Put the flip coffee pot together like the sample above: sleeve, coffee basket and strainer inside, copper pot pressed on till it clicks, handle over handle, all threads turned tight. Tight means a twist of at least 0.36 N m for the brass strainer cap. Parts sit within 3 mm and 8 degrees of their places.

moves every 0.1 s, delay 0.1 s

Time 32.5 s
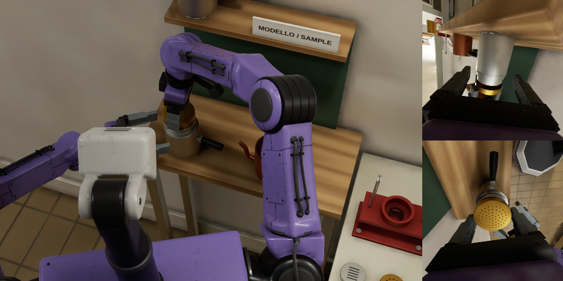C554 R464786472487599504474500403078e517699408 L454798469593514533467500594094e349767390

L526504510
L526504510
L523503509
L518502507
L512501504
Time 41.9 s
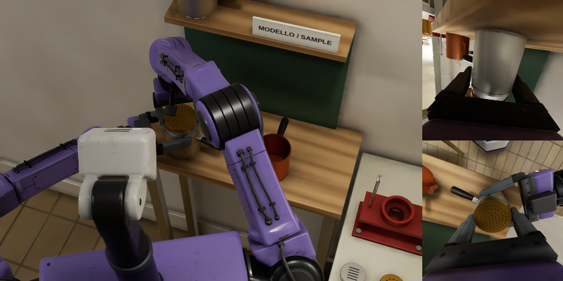C554 R464791473500600500400500497078e494700403 L466800473593514533467500594085e359770397

R500502500500572500500e489502496
R500502500500572500500e494501498
R500503500500573500500e497501499
R500502500500573500500e497501499
R500502500500572500500e497501499
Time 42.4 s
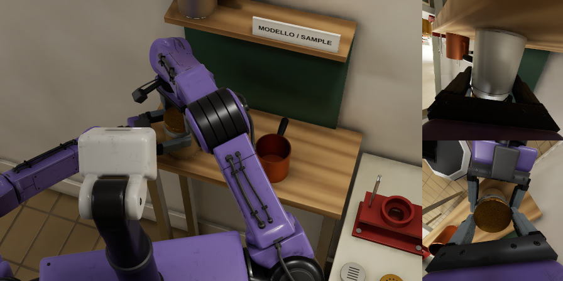C554 R464791473500600500445500584078e489701401 L466800473593514533467500594085e359770397

R500500500500500500500e500500500
hold
hold
hold
hold
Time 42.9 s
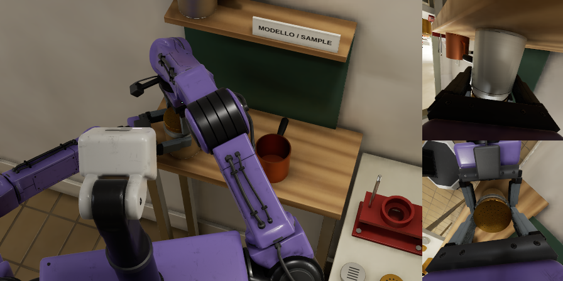C554 R464791473500600500455500589078e489701401 L466800473593514533467500594085e359770397

R500500500500500500510
R500500500500500500508
hold
R500500500500491500500e508499504
R500500500500477500500e521498511
